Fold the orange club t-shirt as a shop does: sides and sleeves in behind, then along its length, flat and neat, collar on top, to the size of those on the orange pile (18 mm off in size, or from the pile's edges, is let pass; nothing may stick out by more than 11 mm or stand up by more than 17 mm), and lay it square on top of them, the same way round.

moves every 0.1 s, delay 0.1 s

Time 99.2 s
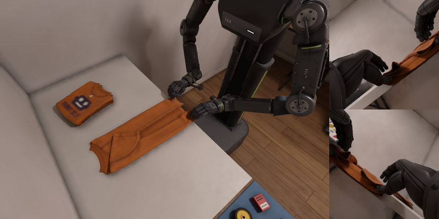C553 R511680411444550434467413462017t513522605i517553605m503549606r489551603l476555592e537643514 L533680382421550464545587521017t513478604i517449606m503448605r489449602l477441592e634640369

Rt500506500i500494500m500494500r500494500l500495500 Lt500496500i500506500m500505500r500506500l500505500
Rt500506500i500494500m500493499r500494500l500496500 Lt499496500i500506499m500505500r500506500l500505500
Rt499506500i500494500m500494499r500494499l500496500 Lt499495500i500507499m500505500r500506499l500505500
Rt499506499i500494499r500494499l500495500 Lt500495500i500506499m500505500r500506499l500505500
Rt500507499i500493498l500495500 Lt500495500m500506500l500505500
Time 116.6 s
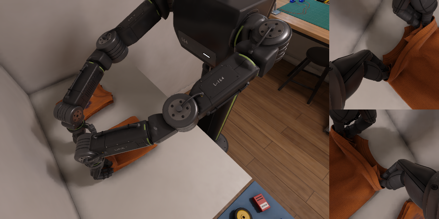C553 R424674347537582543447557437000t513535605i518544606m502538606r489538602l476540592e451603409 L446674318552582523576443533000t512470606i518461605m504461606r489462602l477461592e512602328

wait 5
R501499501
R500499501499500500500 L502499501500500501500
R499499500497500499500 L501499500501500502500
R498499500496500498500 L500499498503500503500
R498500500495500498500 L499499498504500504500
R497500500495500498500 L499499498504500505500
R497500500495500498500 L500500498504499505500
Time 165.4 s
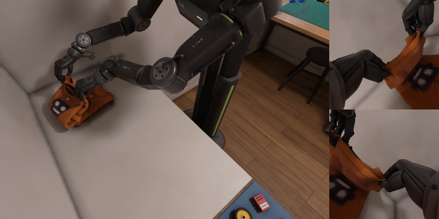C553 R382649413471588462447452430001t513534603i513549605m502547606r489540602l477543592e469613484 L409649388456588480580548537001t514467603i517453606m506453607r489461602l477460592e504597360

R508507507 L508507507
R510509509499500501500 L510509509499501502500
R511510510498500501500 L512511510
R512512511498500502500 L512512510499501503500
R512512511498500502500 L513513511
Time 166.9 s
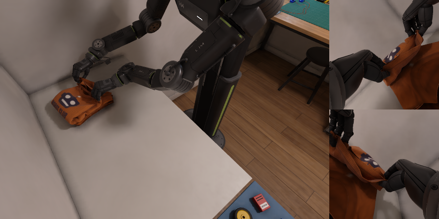C553 R393663425466583456450445434001t513534603i513549605m502547606r489540602l477543592e483619490 L420663400449583479577556532001t514467603i517453606m506453607r489461602l477460592e512608370

R504504503 L505504503
hold
hold
hold
hold
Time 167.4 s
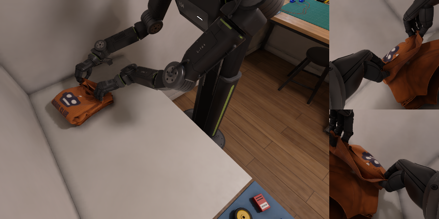C553 R394665426466583455450444434001t514534603i513549605m502547606r489540602l477543592e484620489 L421665401448582479576557532001t514467603i517453606m506453607r489461602l477460592e513609372

hold
R502500500 L502500500
R503501501 L503501501
R504502503 L504503503
R505503504 L506504504500501500500
R507505505 L507505505
R508506506 L508506506
R508507507 L508507507
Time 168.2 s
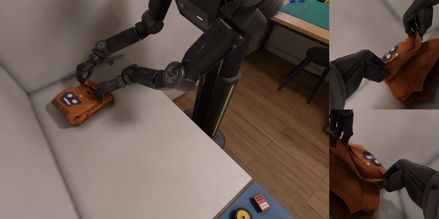C553 R395666427466583455450444434001t514534603i513549605m502547606r489540602l477543592e485620489 L422666402447582479576557531001t514467603i517453606m506453607r489461602l477460592e514610373

R508507507 L508507507500501500500
R507506507i503482493 L508507506
R507506506 L507506506
R506505505 L506505505
R505504503l500499500 L505504504
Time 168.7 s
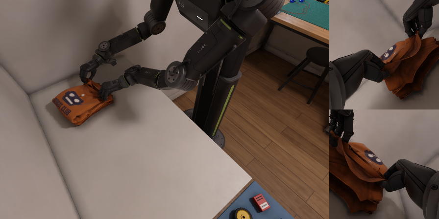C553 R398669430466583455450444434001t514534603i513550605m502546606r489540602l477543592e488621490 L425669405447582479576557531002t514467604i517453606m506452607r489461602l477460592e515611375

R503503502500500500500t503525487 L504504502
hold
L503503501
hold
hold
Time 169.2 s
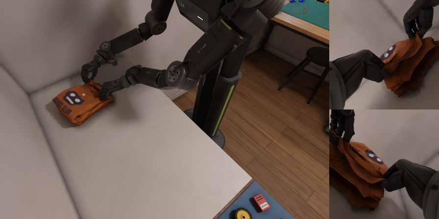C553 R399670431465582455450443434001t514535603i513550606m502546606r489540602l476542592e489621490 L426669405447582479576557530002t515467603i517452606m506451607r489461602l477460592e515611376

hold
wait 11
R501498501501500499500t502521489i503482493m502492496r500501501l500501500 L502500501501500498500t501477489i500517493m498512494r500499500l499499500
R502496501503500498500t500509496i503491496m501499498r500507501l499506500 L502498501502500496500t500490495i500507496m498504496r500493501l498493501
R502493502506500496500t499493501i504502499m500507500r500511500l500511500 L502495501503499494500t498506500i500495499m498495498r499485500l499485500
R503492502508500494500t498488501i504506500m500507500r500513500l500514500 L503493502504498491500t498512501i499491499m500492498r499485500l500485500
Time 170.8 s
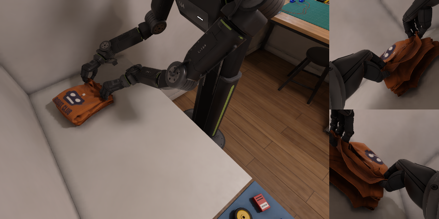C553 R399669431466583456450445433003t515534603i514550605m503548605r489544603l476545592e489621491 L426669406448583480577555531003t514467603i518452606m503450606r489457603l476456593e516612375

R504492502509500494500t498487501i503507500m501509500r501508499 L504492503504497490500t498513501i499491499m500493499r501489500
R505493503508500494500m501507500r501506500l501506500 L504493504505497490500t499509501i499493500m500495500r501494500l501494499
R505494503507500495500t499497500m500503500l501503500 L504495503504497491500t500503500i500498500m500498500
R504496502505500496500 L504497503503498494500m500501500
Rt500501500i500499500m500499500 L503498502502499496500t500499500m500501500
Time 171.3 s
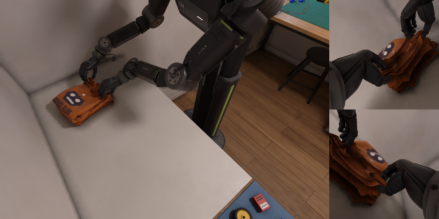C553 R400667433474590466446457428024t512521604i518557605m503558605r490556602l477558592e486617499 L427667407460590483582543537024t512479604i517442605m503442605r489443602l477442592e515611373

R502498500 Lt500498500i500499500m500499500r500502500l500501500
Lt501494499i500501500m500501500r500504500l500504500
Lt501489498i500504500
Lt501489497i500505499m500503499
Lt500493498r500502500l500502500
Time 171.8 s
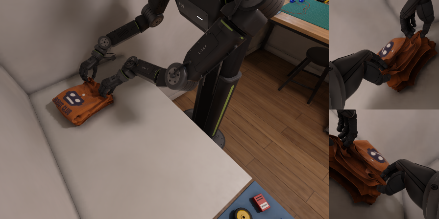C553 R401667433475591467445459427022t512522604i518556605m503557605r490556602l477558592e485616500 L428667408463591484583541538015t513471603i518445605m503444605r489447602l476445592e515611373

Lt500499500m500502500r500502500
Lt500503501i500499500
Lt500504502m500500501
Li500499501r500501500l500501500
Lt499502501i500499501
Lr500501500l500502500
R501499500501500500500 Lm500501500r500501500
R502500500502500499500 L501500500501499498500t500501500r500501500
R502500499504500497500e493496502 L501500500502499496500
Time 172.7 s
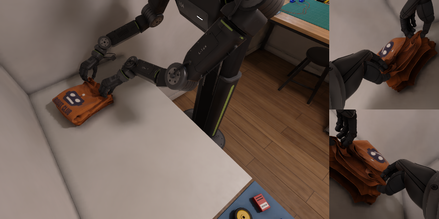C553 R401667433475591467445459427022t512522604i518556605m503557605r490556602l477558592e485616500 L428667408463591484583541538014t513472604i518445605m503445605r489450602l476448592e515611373

R502500499507500495500 L502501500504498493500r500501500
R503501500509500493500 L502501501505497490500
R503501501512500491500 L503501502506496487500t500501501e492494503
R505501502514500490500 L504501503507495485500e488491503
R507501505514500491500 L506501505508495486500e487490502
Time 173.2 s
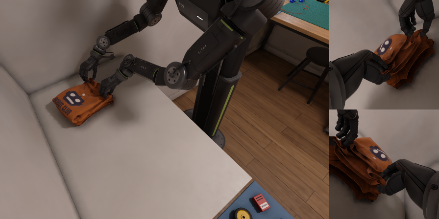C553 R402668433482595476443470424022t512522604i518556605m503557605r490556602l477558592e482615500 L428668408473595487586530542014t513473604i518445605m503446605r489451602l476449592e514610374

R509501507512500492500 L508501507507495487500l501501500e490492503
R510500509509500494500 L511501510505496490500t500499500i500501500r500501500
R511500511506500495500 L512499511504497493500t500503500i500499500m500499500r500493500l500494500
R512499512 L512499511t500505500i500498500m500497500l500493500
R512498511 L511498510r500493500l500493500
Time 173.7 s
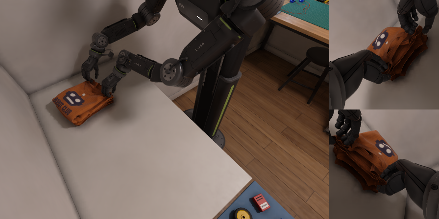C553 R405669436493599491440488421022t512522604i518556605m503557605r490556602l477558592e481614501 L432669412490599494586512549015t512474605i518445605m503446605r489450602l477448592e511608375

R510494508 L509494508500499500500
R507489506 L507490506500499500500
R504486503 L505486503500498500500
R502485501 L502485501
R500484497 L499485499500498500500e494494496
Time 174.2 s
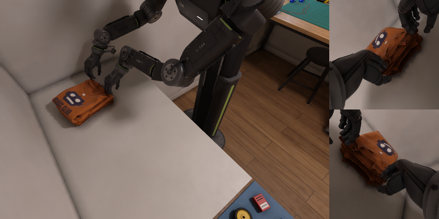C553 R408666440494600492440490420022t512522604i518556605m503557605r490556602l477558592e483613505 L435666415491599495586510551022t512478605i518443605m503443605r489443602l477441592e512609376

R498485495 L496485497e490491495
R496486492 L494486495e488489494
R495487492 L492487494500499500500e489489495
R496489491 L492489494e491491496
R496489492 L493490494500499500500
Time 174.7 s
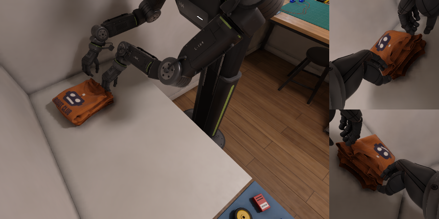C553 R407661438494600492440490421022t512522604i518556605m503557605r490556602l477558592e481613505 L433661414491599495585510552022t512478605i518443605m503443605r489443602l477441592e509606374

R497491493 L495492495
R498494495 L497493497
L499496498
R500497498
R501498499
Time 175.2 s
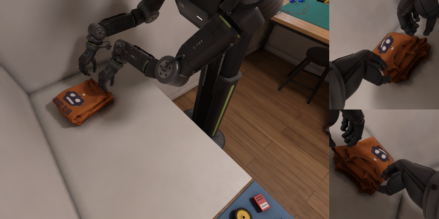C553 R405658436494600492440490421022t512522604i518556605m503557605r490556602l477558592e479613503 L430658412491599495584510553022t512478605i518443605m503443605r489443602l477441592e507604373

hold
hold
R501500499t500497500i500504500m500503500r500504500l500504500 L501500499t500502500i500498500m500498500r500497500l500497500
R501501499501500500500t500491500i500509500m500509500r500509500l500509500 L501501499t500508500i500492500m500492500r500492500l500492500
R501503498t500486500i500514500m500514500r500513500l500514500 L500503498501501499500t500513500i500487500m500487500r500490500l500487500
R501505498502500499500t500483500i500517500m500515500r500513501l500513499 L500505498t500517500i500483500m500485500r500488500l500485499e496496498
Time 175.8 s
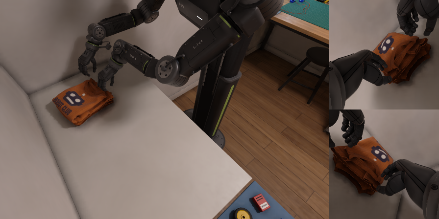C553 R405658435494600492440490420029t512519604i518560605m503560605r490560602l477562592e479613503 L430658412491599495584510553027t512480605i518441605m503441605r489440602l477438592e507604373

R501507498t500482500i500518500m500517500r500516500l500513497 L500506498501502498500t500518500i500483500m500483500r500485500l500485497e494494497
R500508498502500499500t500482500i500517500m500518500r500519499l500512495 L500507498501502498500t500518499i500484500m500482500r500484500l500486495e494493497
R500508498502500499500t500486499i500513499m500515500r500514499l500510496 L500508498t500515499i500489500m500485500r500484500l500489495
R500508498l500508496 L500508498501501498500i500494499
R500508498r500504500 L500508498501501499500i500496499r500493499
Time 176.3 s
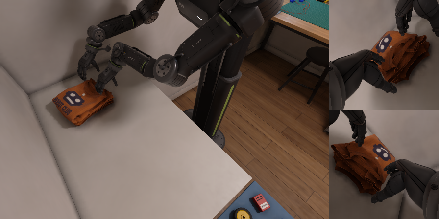C553 R405661435496600494440493420081t512492604i518587605m503587606r490586602l477583588e478613501 L430661411494600496585507552080t512507604i518415605m503414606r489417603l477415587e506603372

R501508498l500502499 L501508498
R501508499501500500500 L501509498
R501509499 L501509498
R501509499 L501509499
R500509499 L501509499
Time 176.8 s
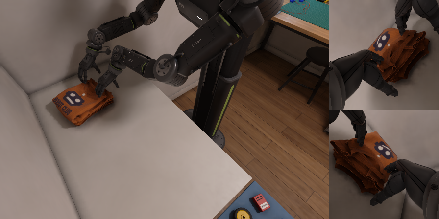C553 R404664434496600496440494420081t512490603i518589604m503590606r490590602l477588586e478614500 L429665411495600497586506551080t512510603i518412604m503411606r489410602l477412586e506603373

R500507499 L501508499501500499500
R500506499 L501507499
R501505499500500499500 L500505499
R501504499 L500504500
hold
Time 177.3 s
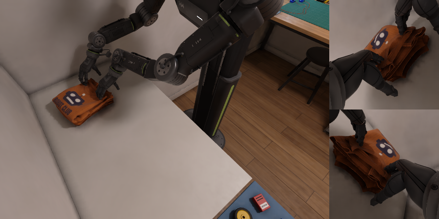C553 R404668434497600496440495420081t512490603i518589604m503590606r490590602l477588586e478614498 L429668411496600498586505551080t512510603i518412604m503411605r489410602l477412586e506603374

hold
hold
hold
Lm500499500
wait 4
Lm501500499
hold
hold
hold
Lm500500501
hold
hold
Lm499500500
hold
hold
L502499500
R502500501 L503499500
R504500502 L505499501
R506499503 L506499503
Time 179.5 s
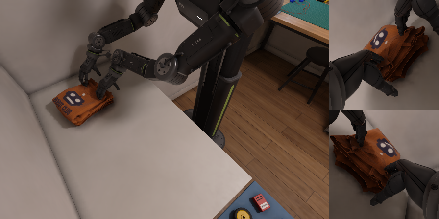C553 R404669434497600496440495420081t512490603i518589604m503590606r490590602l477588586e478614498 L429669411496600498586505551080t512510603i518412604m503410605r489410602l477412586e506603375

R507499504 L507500504
R507499504 L508500504
R506499503 L507500503
R505499502 L505499502
L504499501m501501500
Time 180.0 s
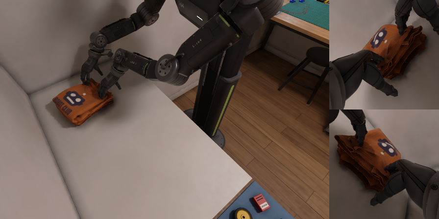C553 R406669435497600496440495420081t512490603i518589604m503590605r490590602l477588586e479614500 L431669412496600498586505551080t512510603i518411604m503410605r489410602l477412586e507604375

hold
hold
Lm500501500
hold
hold
hold
hold
hold
hold
hold
hold
Lm499501501
hold
hold
hold
hold
hold
Lm500500499
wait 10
Lm501500501
hold
hold
hold
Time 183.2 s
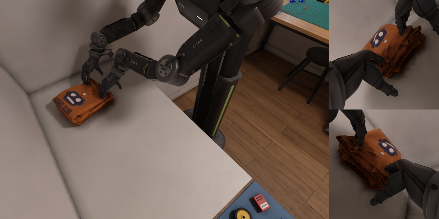C553 R406669436497600496440495420081t512490603i518589604m503590605r490590602l477588586e480614500 L432669412496600498586505551080t512510603i518411604m503410606r489410602l477412586e507605374

Lm499501500
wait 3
Lm500500499
hold
R502497500 L501497500
R502492500 L501492499
R502487499 L501487499
R501484499 L501484498500501500500m500500501
R501485499 L502485498
R501489499 Le496496494
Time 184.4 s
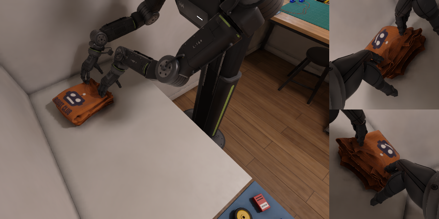C553 R407666436497600496440495420081t512490603i518589604m503590605r490590602l477588586e480614501 L432666412496600498586505551080t512510603i518411604m503410605r489410602l477412586e507604373

L501494500
hold
hold
hold
hold
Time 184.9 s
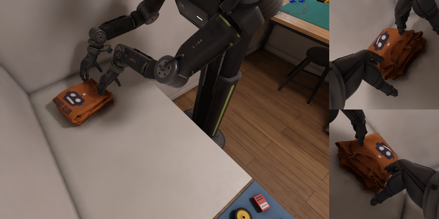C553 R407663436497600496440495420081t512490603i518589604m503590605r490590602l477588586e479613502 L432663412496600498586505550080t512510603i518411604m503410606r489410602l477412586e506603371

R502499499500500501500t500502501i500499500m500499500
R503498498499500502500t500510501i500494501m500493500r500494500l500496502 L502498499500500501500
R504496497497500503500t500511501i500489501m500488500r500488500l500491504 L503497498
R505494496494499504500t500511501i500491500m500489500r500488500l500492504 L505495497499501501500
R507492494492499506500m500489500r500489500 L506493496499502502500
R508490493489499508500i500493499m500488500r500488500l500493502 L507492496499502502500
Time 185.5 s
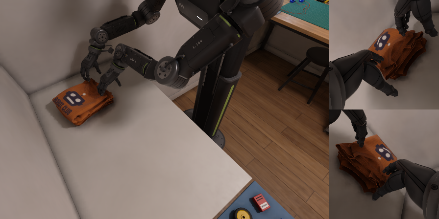C553 R407662434494599492441490420063t512502606i518576606m503578605r490578602l477580590e481614502 L433662412495600497587506550080t512510603i518411604m503410606r489410602l477412586e507603370

R510491492487498509500t500503498i500491499m500488499r500488500l500490502 L507491495499503503500
R510492491486498510500t500507499i500490500m500488500r500488500l500489501 L508491495498503503500
R509494490486498510500t500509500i500489500m500495500r500495500l500488500 L508491495
R509496490486498510500t500511500i500495500m500495500r500495500l500496500e512501505 L507492495498502502500
R509497490486498510500t500510500i500495500m500496500r500497500l500496500e509500506 L507493495499502503500
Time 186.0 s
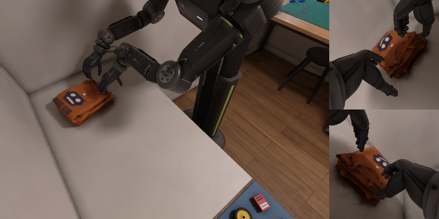C553 R410659430482595475445469422039t512511605i518562606m503563605r490563602l477564592e486614506 L435659410491600496588510546080t512510603i518411604m503410606r489410602l477412586e508604366

R509499490485498510500t501506499i500496499m500496499l500497500e506498506 L507494495499503503500
R509502490485499510500t500501500i500498500m500498500l500498500 L507495494499503502500
R507506489485500509500t500502500i500498500l500499500 L507496494499504502500
R506509489486501509500t501512498i500494499m500497500 L507497494
R505512490487501509500t500502500i500501500m500500501l500499500 L507497495499503501500
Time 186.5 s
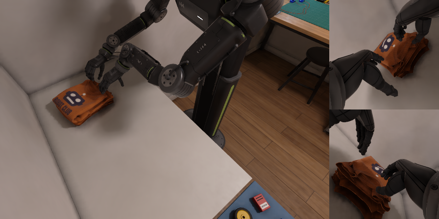C553 R413659425471585456453447430027t513519604i518558605m503559605r490560602l477562592e490614508 L437657408488599494590513542080t512510603i518411604m503410606r489410602l477412586e510604361

R505512491488501508500i500502500m500501500 L506498496500503501500
R504510492490501507500 L505498496
R503508494493501506500 L504499497500502501500
R502505496496500504500
hold
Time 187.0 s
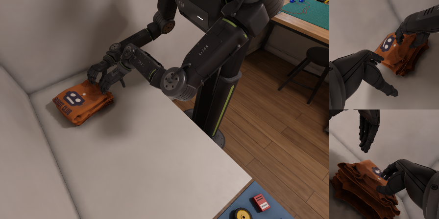C553 R413664422462574445458433439026t513520604i518559605m503559605r490560602l477561592e500622494 L439656406486599495591515539080t512510603i518411604m503410606r489410602l477412586e512604358

R501500499499500501500
hold
hold
hold
hold
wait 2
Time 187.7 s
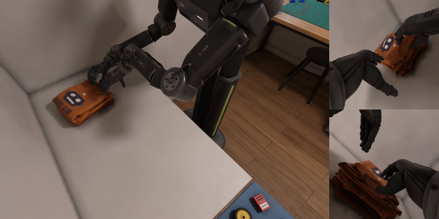C553 R413664422462573444459432440026t513520604i518559605m503559605r490560602l477561592e501623491 L439657406486599494591515539080t512510603i518411604m503410606r489410602l477412586e512604357

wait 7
R500498501501500499500 L499499499499499501500t500497501i500501500m500501499r500502500
R499497502502500499500 L498500499499499502500t500487502i500507501m500507500r500508500l500504502
R496495505504501497500 L495501499499498503500t500483502i500511501m500512500r500513500l500508504
R493493507506501496500 L493502499498498504500t500486500i500509499m500512500r500513500
R490492509508501495500e473484532 L490503499497496506500t500489500m500512500r500513500l500505503
R488492509509501494500 L488504499497496507500t500489500i500506499m500512500r500513500l500507503
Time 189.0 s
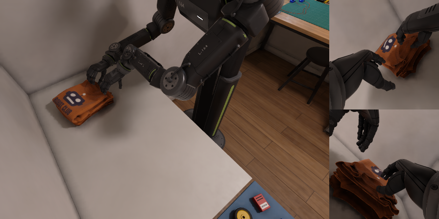C553 R412663423463576447457435437026t513520604i518559605m503559605r490560602l477561592e498622495 L437657406484598493590518540060t512495605i518424606m503421605r489422602l477419589e511604359

R487494511510502493500 L487505500497495507500t500493500i500511500m500512500r500512500l500512502
R486495511511502493500e456468533 L486506501497495507500t500494500i500513500m500512500r500510500l500512501
R486497512510502493500 L486507502497495506500i500511500m500505500r500505500l500511500e498504523
R485498511509502494500 L485507503497496505500t500497500i500505500m500505500r500503500l500503500e498505525
R485500510509503493500 L486508504497497505500t500497500i500503500l500505500
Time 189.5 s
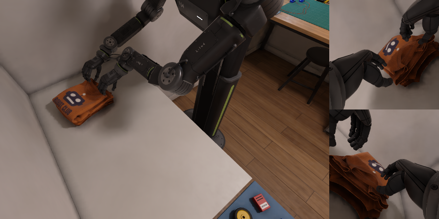C553 R407662427470586459450449430026t513520604i518559605m503559605r490560602l477561592e483612508 L431659406476596487585527545034t512484605i518438605m503438605r489439602l477434592e510605365

R485503509510503493500 L486509504498497504500t501500500i500501500m500501500r500501500
R488506506509503493500 L489511503498497504500t501494499i500504500m500502500
R491508504508502494500 L492512502498497503500t500498500i500501500m500501500
R495510502506502496500 L495513500499498503500t500495499i500502499m500502499
R497511500 L498513499t500501500i500499500m500500499
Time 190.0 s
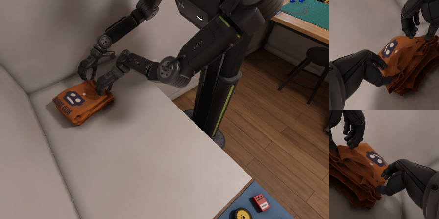C553 R401664431477593470443462427027t513520604i518559605m503559605r490560602l477561592e478610507 L425664407472594483581533548025t513480604i518442605m503441605r489440602l477439592e509606375

R500510499 L500510499t500501500m500499500
R501508499 L501508499m500499501
R501505499
L501502500500500500500
hold
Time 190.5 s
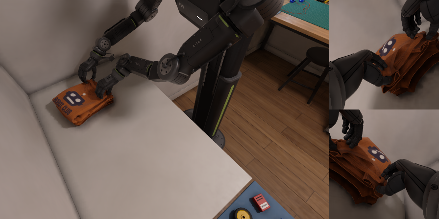C553 R400668431479594473442466426027t513520604i518559605m503559605r490560602l477561592e478611504 L424668407470594483580534549026t513480604i518442605m503441605r489440602l477439592e509606378

hold
hold
R500499498 L500499498
R499499497 L499499496t500501501
R498499496 L498500495
R497500495t500499500 L498500495
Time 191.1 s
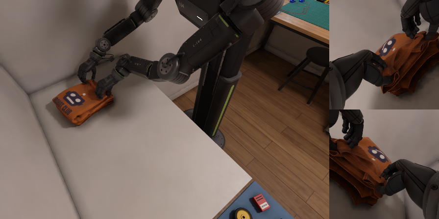C553 R400668431479594473442466426027t513520604i518559605m503559605r490560602l477561592e477611504 L424668407471594483580534549027t513481605i518442605m503441606r489440602l477439592e509606379

L498500496
hold
Lt499499500
R501499499
hold
Rt501501500 Lt499499499
Rt500505500i500496500m500495500r500495500l500495500 Lt500493499i500505500m500506500r500505500l500505500
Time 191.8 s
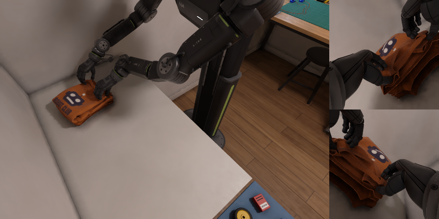C553 R399668430479594473442466426028t512519604i518559605m503559605r490560602l477561592e476612502 L423668406471594483580534549027t513481605i518442605m503441606r489440602l477439592e508606378

hold
Rt500505500i500496500m500495500r500495500l500495500 Lt500495500i500505500m500506500l500505500
Rt500504500i500496500m500495500r500494500l500494500 Lt500497500i500505500m500506499r500505500l500506500
Rt500504500i500496500m500495500r500495500l500494500 Lt500497500i500505500m500506499l500506500
Rt500505500i500496500m500495500r500494500l500494500 Lt500496500i500505500m500506500r500505500l501506500
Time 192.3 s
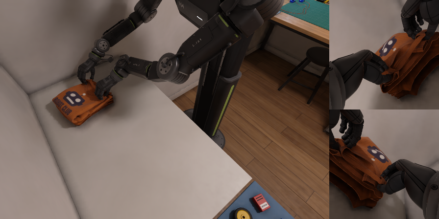C553 R399668430479594473442466426016t513525605i518553605m503553605r490552602l476553592e476612502 L423668406471594482580534549013t513475604i518448605m503449605r489447602l476447592e508606378

Rt500505500i500495500m500495500r500494500l500494500 Lt500496500i500506500m500505500r500505500l501506500
Rt500505500i500495500m500495500r500494500l501494500 Lt500496500i500506500m500505500r500505500l500506500
Rt500505500i500495500m500494500r500494500l501494500 Lt500495500i500507500m500506500r500505500l500506500
Rt500505500i500495500m500494500r500494500l500494500 Lt500494500i500507499m500506500r500505500l500506500
Rt500506500i500494500m500494500r500494499l500495500 Lt500493500i500508498m500507499r500505500l500505500
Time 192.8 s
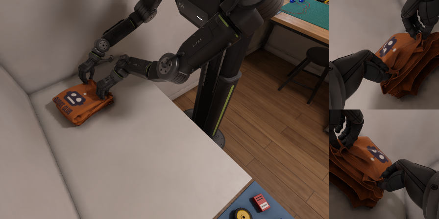C553 R399668430479594473442466426004t512531605i518547606m503546606r490543603l477544592e476612502 L423668406471594482580534549005t512472605i518454606m503455607r489454602l477456592e508606378

Rt500507500i500493499m500493499 Lt500495498i499505498m500504498r500506500
Rt500509499i500492498m500493498 Lt501487496i499508497m501506497r500505500
Rt501509497i499495498m500495497r500499500 Lt502480493i499510496m501508496
Rt502517495i499491497m501492497 Lt502477492i499511495m501509496
Rt502523493i498489496m501491496
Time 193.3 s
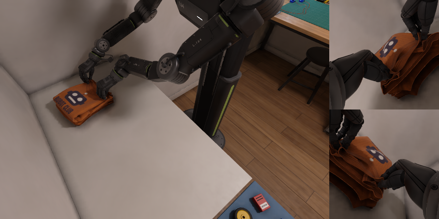C553 R399668430479594473442466426000t512531606i518543606m502543607r490538602l477540592e476612502 L423668406470594482580534549000t512470605i518460605m503458606r489461602l476460592e508606378

Rt503525492i498488495 Li499504498
hold
hold
hold
hold
hold
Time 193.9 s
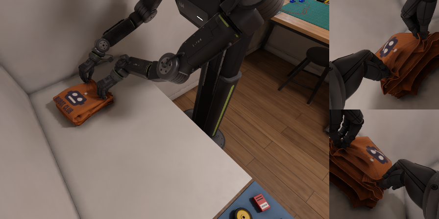C553 R399668430479594473442466426000t509532606i514544606m501542607r490538602l477540592e476612502 L423668406471594482580534549000t511466604i518463604m502457607r489461602l476460592e508606378

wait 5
L503500501500500499500t502487495i499503499m501506497r500498500l500498500
L504499502501500499500t502499499i500494502m501495499r500494500l498491501
L504499503501500498500t501514500i501481502m501487499r500482501l498482501
L505499503502500498500t501520501i500477501m501482499r499479501l500480500
L505499504502500497500t501518500i499477499m501484498r500485500
L505499503t500511500i498482498m501488498r501493499
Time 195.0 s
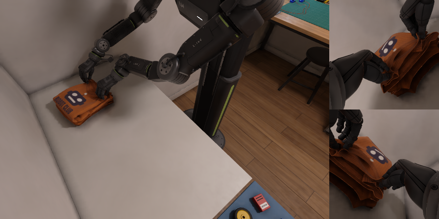C553 R399668430479594473442466426000t509532606i514544606m501542607r490538602l477540592e476612502 L424668407472595483581532549016t512476605i519449606m503445606r489446603l475444593e508606378

Lt500507499i498488497m501493498r501495499l501495499
L502499501i498493498m501496499
Li499496500m501499500r500498500
Lt500494500i500500502m500499501l501500500
Lt501487499i501505502m500502501r500501500
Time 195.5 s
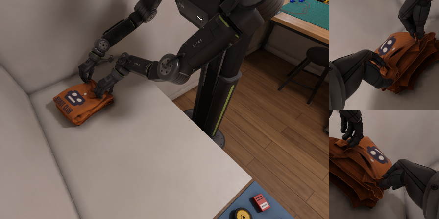C553 R399668430479594473442466426000t509532606i514544606m501542607r490538602l477540592e476612502 L425668408474595485582530549043t512487604i517431603m504431604r489436602l476435592e509606378

Lt501482497i501509501m500505500l500501500
Lt501485497
Li500506499m500504499r500502500l500502500
Lt500498500i500503500m500503500r500503500l500503500
Lt500501501r500504500l500504500
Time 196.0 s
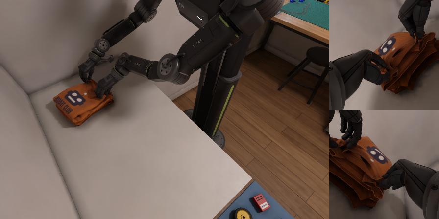C553 R399668430479594473442466426000t509532606i514544606m501542607r490538602l477540592e476612502 L425668408474595485582530549018t514468601i518440605m504435604r489438602l477436592e509606378

Lt499504502i500499501
Li500499500r500502500l500502500
Lt500503501m500501500r500502500l500502500
Lt500502501
Lt500503501
Li500499501
hold
Lt500502500i500499500
